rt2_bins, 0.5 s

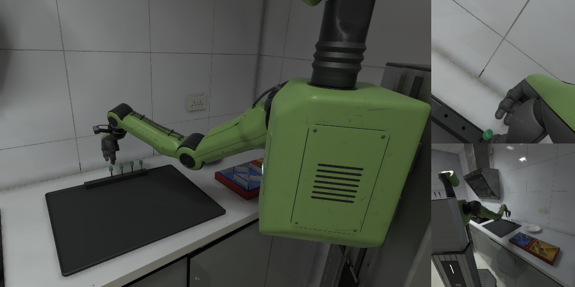R 666 -452 105, 0 0 -100, 72 -69 0, 22, tips 15 28 124, 24 66 125, 6 65 125, -10 40 66. Base. Camera 166 414 550, 11 -93 -36, -99 -14 6

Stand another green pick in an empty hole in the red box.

0 129 130 114 127 128 129 196 128 128 128 128 128 128 128 128 128 128 128 128 128 128 128
